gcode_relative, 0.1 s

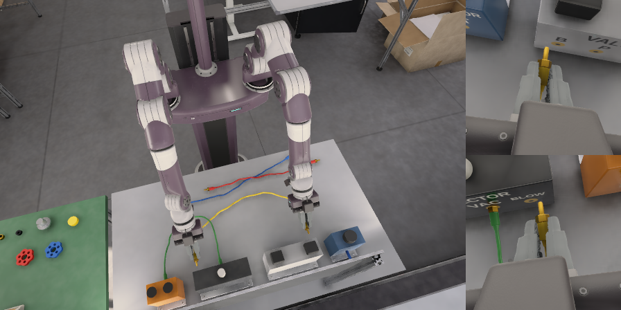R 596 -192 114, 58 0 -82, 1 -100 1, 12. L 588 214 113, 58 1 -82, 2 -100 0, 12. Base. Camera 821 -66 1073, -52 8 -85, 23 97 -5

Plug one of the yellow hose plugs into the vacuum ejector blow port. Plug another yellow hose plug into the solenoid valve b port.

T1 G91 G1 X0.5 Y3.8 Z-11.1 A0.0 B0.0 C0.0 S0.5
T2 G91 G1 X1.6 Y-4.3 Z-11.2 A0.0 B0.0 C0.0 S0.0
